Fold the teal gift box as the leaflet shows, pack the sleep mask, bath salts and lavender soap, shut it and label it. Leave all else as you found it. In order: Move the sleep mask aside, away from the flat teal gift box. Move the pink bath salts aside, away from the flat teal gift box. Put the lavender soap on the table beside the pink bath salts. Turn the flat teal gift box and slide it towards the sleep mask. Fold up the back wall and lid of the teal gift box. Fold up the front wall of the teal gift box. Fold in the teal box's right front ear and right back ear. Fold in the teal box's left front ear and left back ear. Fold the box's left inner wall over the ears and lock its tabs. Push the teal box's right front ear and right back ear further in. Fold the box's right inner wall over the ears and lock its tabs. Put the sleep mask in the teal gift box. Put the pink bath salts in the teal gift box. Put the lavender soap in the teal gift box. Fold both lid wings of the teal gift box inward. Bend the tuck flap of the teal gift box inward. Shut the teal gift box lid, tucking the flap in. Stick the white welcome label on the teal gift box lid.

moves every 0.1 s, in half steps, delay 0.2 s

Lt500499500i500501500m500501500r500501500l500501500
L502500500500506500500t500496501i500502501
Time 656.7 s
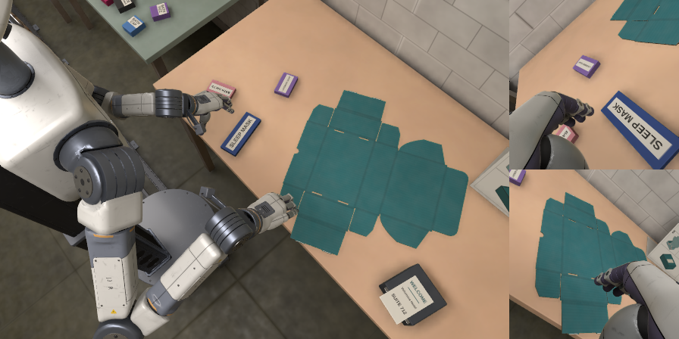C567 R491727311500600500575500566096t515488623i521606624m504606625r487607622l472604602e415709246 L451753396500600500425500434096t515512623i521394624m504394625r487393622l472396602e360738405

L506502500500516500500t500491502i500505501m500503500
L514506501500530500500t500501500i500499500m500501500l500501501
L520510503500548500500
L524512505500560500500i500498499m500499500
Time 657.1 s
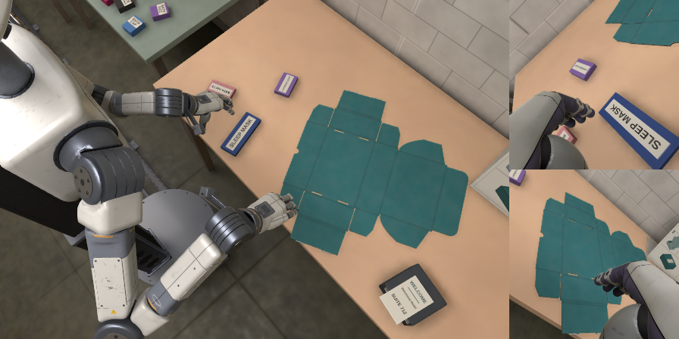C567 R491727311500600500575500566096t515488623i521606624m504606625r487607622l472604602e415709246 L451754395500600500421500439094t515506624i521398625m504396625r487394622l472397602e360738406

L526512504500568500500l500499500
L528512502500570500500
L528512502498570500500i500497499
L530512502498570498500e523468579
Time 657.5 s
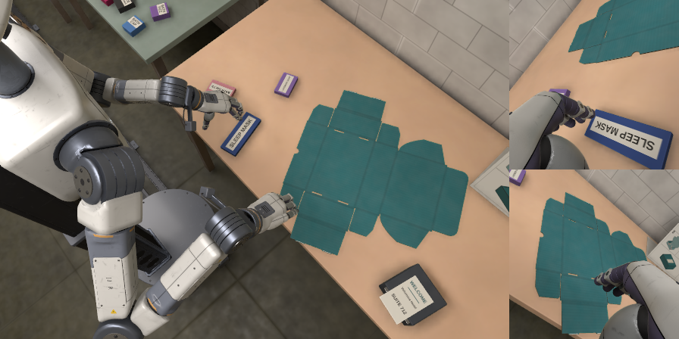C567 R491727311500600500575500566096t515488623i521606624m504606625r487607622l472604602e415709246 L457756396499600501402500481096t515511623i521400626m504395625r487394622l472398603e360735420

L528512502498570498500e529462576
L528512502500568500500e534460564
L526512502500566500500e539462552
L522510503498556500500
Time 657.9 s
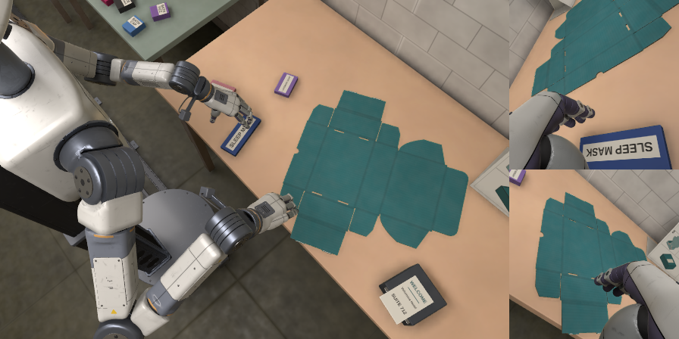C567 R491727311500600500575500566096t515488623i521606624m504606625r487607622l472604602e415709246 L462758396500600500403500522096t515511623i521398625m504395625r487394622l472398604e364730432

L516506503498540500500
L510504501498522500500
hold
L500500498500502500500
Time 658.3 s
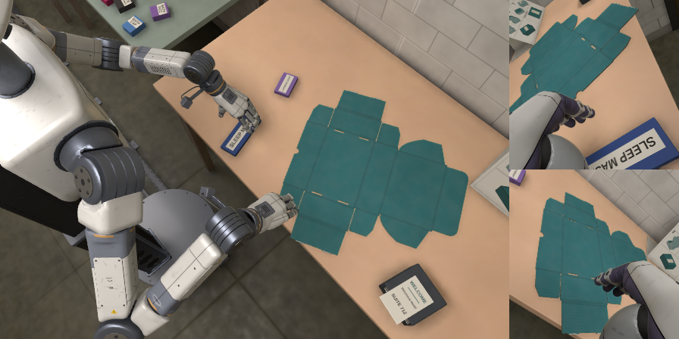C567 R491728311500600500575500566096t515488623i521606624m504606625r487607622l472604602e415709246 L466760397500600500416500554096t515511623i521398625m504395625r487394622l472398604e371724440

hold
hold
L500512500t500496501i500503500m500505500r500505500l500504502
L500528498i500503500
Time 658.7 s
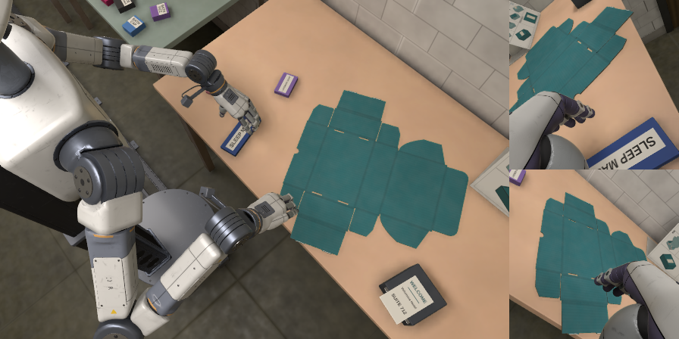C567 R491727311500600500575500566096t515488623i521606624m504606625r487607622l472604602e415709246 L466760397500600500417500556096t515511623i521398625m504395625r487394622l472398604e372723440

L500548496t500493501m500505500r500505500l500505502
L500560496t500494500m500505500r500505500l500505502
L500566496m500505500r500505500l500505502
L498564498t500496500m500505500r500505500l499506501
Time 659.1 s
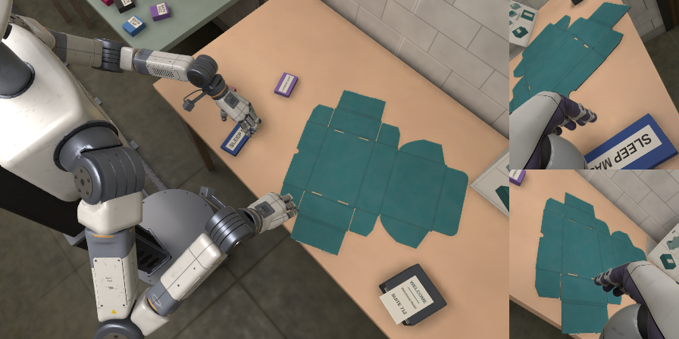C567 R491727311500600500575500566096t515488623i521606624m504606625r487607622l472604602e415709246 L466766396500600500417500555087t515505625i521405627m504401625r488400622l473406607e371724439

L500548498t500495500i500492498m500505500r500505500l499505500
L500534500t500495500m500505500r500505500
L500518500t500496500m500505500r500505500
Lt500496500m500505500r500505500l500504500
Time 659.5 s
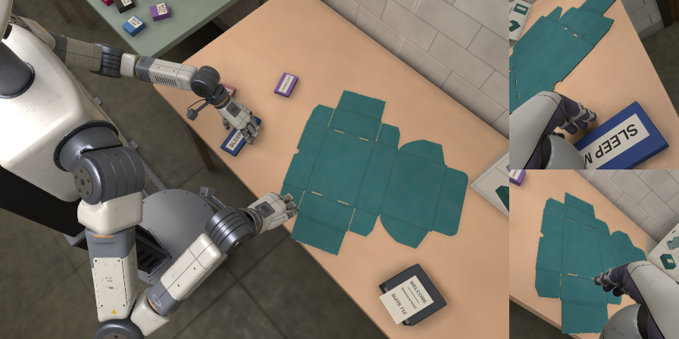C567 R491727311500600500575500566096t515488623i521606624m504606625r487607622l472604602e415709246 L466777396500600500417500556080t515499625i521401626m504407625r488407622l473415610e370727436

Lt500495500i500499500m500505500r500505500l500506500
L500500500m500505500r500505500l500506500
Lt500496500m500505500r500505500l500505500
Lt500496500m500505500r500505500l500505500
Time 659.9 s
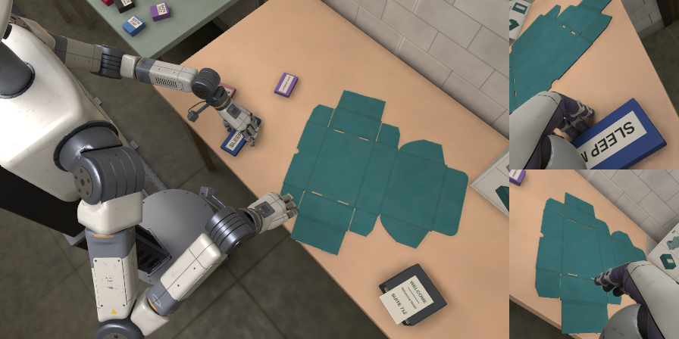C567 R491727311500600500575500566096t515488623i521606624m504606625r487607622l472604602e415709246 L466779396500600500417500556073t515493624i521397625m504414625r488413621l472420609e369727435

Lt500496500m500505500r500505500l500506500
Lt500498500i500499500m500501500r500495500l500496501
Lt500491500i500503501m500501500l500484500
Lt500484499i500507502m500503499
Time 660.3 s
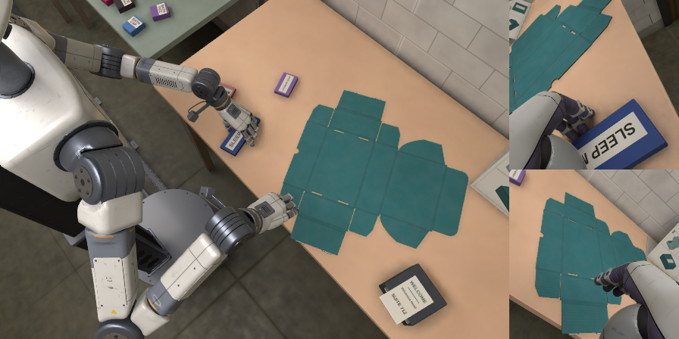C567 R491727311500600500575500566096t515488623i521606624m504606625r487607622l472604602e415709246 L466779396500600500417500555068t516491624i521398625m504418625r488418622l472426609e369727435

Lt500484498i500508502m500505499
Lt500494499i500501500m500504499l500502500
Lt500505500i500494498m500503500r500501500l499504501
Lt499508500i500492498m500501500r500499500l500503501
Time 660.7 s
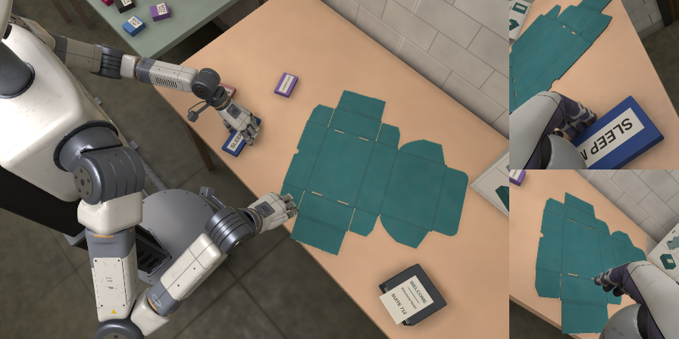C567 R491727311500600500575500566096t515488623i521606624m504606625r487607622l472604602e415709246 L466779396500600500417500555060t516484624i521405627m504414625r488412622l472411609e369727435

Lt499508500i500494498m500498500r500496500l500499500
Lt500517500i500497499m500484500r500488500l500490496
Lt500520499m500479500r500486500l500487495
Li500496498m500482499l500488495
